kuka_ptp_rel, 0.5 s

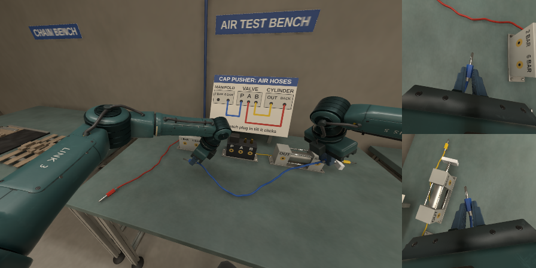R joints 113 49 -112 99 -105 95 -68, 519 -347 165, 21 -47 -86, -91 -41 0, 14. L joints 96 10 -106 76 80 -100 140, 534 113 78, 14 48 -86, 97 -25 1, 14. Torso joints 371. Base. Camera 118 14 472, 84 14 -52, 16 -99 0

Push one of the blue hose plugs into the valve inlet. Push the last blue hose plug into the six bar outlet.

R: PTP_REL {A1 1.37, A2 -10.83, A3 4.91, A4 -1.09, A5 3.66, A6 -0.57, A7 -5.92}
R: GRIP(0.2)
L: PTP_REL {A1 8.36, A2 6.91, A3 3.54, A4 8.03, A5 -1.22, A6 1.09, A7 -19.87}
L: GRIP(0.4)
